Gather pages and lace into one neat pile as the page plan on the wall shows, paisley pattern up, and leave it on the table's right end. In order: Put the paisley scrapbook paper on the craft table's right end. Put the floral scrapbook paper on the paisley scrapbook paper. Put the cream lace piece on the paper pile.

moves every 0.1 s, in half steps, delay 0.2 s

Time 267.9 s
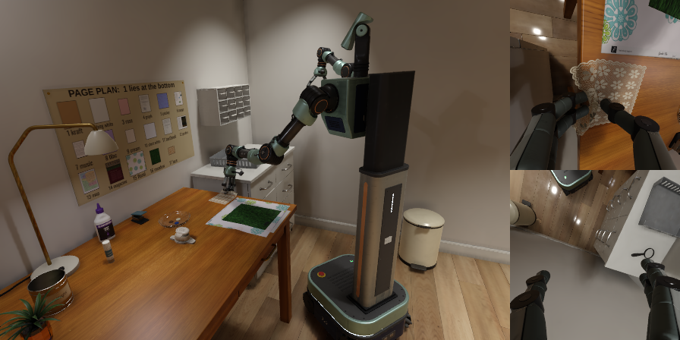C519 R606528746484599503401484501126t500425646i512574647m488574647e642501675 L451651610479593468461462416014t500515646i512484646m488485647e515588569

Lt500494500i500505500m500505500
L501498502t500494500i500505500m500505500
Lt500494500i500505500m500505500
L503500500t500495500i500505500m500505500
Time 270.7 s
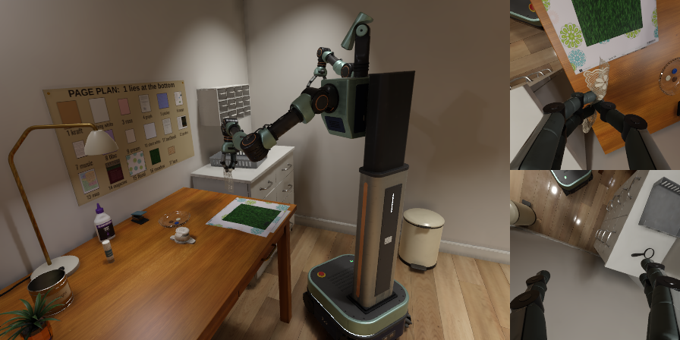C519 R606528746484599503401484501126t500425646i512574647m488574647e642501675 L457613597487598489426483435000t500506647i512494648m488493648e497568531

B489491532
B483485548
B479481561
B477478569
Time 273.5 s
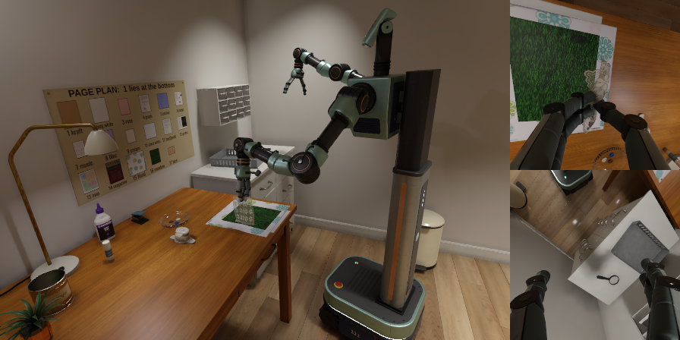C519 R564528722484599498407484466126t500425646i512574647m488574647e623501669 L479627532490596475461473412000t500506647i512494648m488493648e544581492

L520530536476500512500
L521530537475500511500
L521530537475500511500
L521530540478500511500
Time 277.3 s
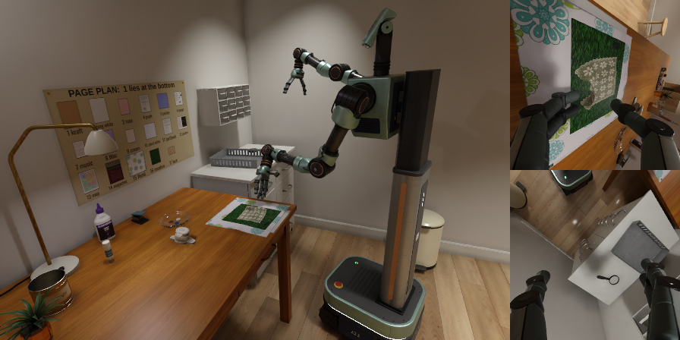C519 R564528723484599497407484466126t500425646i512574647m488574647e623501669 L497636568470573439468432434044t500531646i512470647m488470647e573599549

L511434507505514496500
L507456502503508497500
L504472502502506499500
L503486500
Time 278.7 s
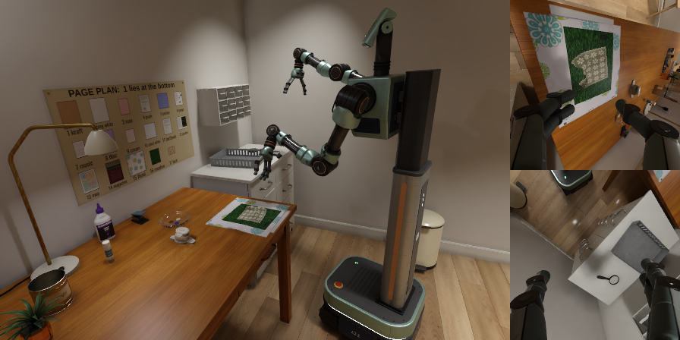C519 R564528722484599497407484466126t500425646i512574647m488574647e623501669 L499614575462579452457439434066t500542646i512459647m488459647e576598554

L482438531533504514500t500520500i500481499m500480499
L483438533533506514500t500511500i500488499m500488499
L483442530530506514500t500505500
L487452524526504512500
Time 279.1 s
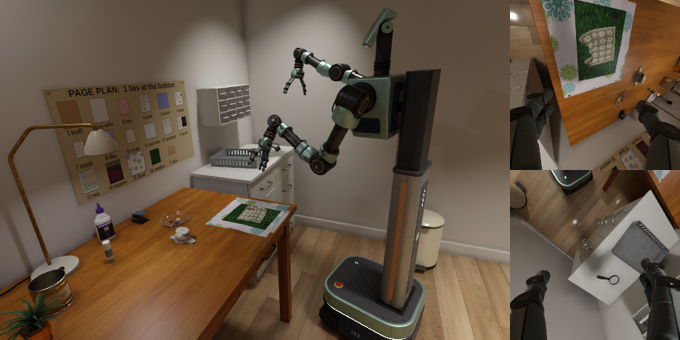C519 R565528722484599497407484466126t500425646i512574647m488574647e623501669 L495603582453583471460451422126t500572646i512430647m488429646e575597555

L490460519522502510500
L493472514514502507500
L497482508510502505500
L500490503
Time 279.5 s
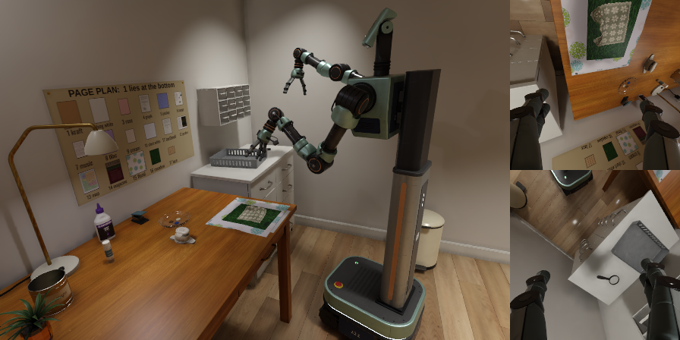C519 R564528722484599497407484466126t500425646i512574647m488574647e623501669 L492593587445583487462462416126t500575646i512426647m488426646e571596556

hold
L500498497
hold
hold
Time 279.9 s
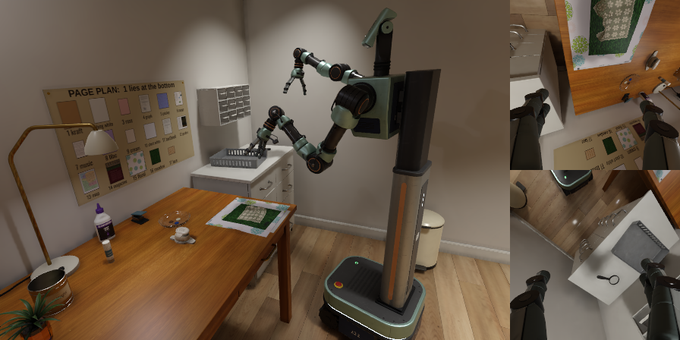C519 R564528722484599497407484466126t500425646i512574647m488574647e623501669 L492592588444582490462464415126t500575646i512426647m488426646e571596556

hold
hold
hold
hold
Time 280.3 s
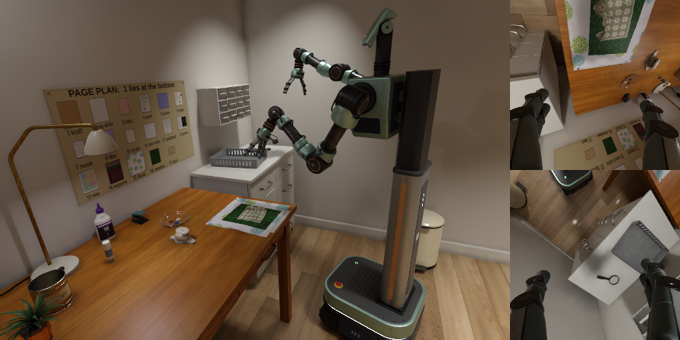C519 R564528722484599497407484466126t500425646i512574647m488574647e623501669 L492592588444582490462464415126t500575646i512426647m488426646e571596556

hold
hold
hold
hold
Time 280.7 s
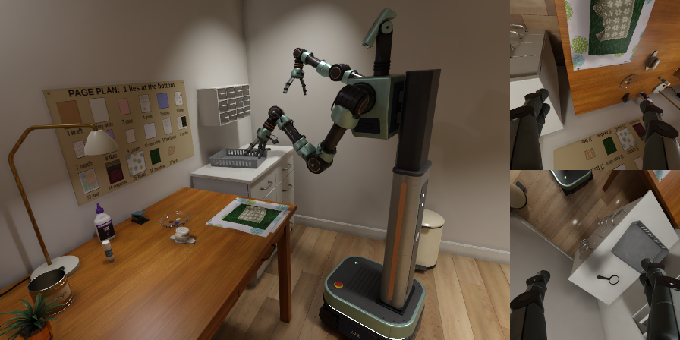C519 R564528722484599497407484466126t500425646i512574647m488574647e623501669 L492592588444582490462464415126t500575646i512426647m488426646e571596556

done
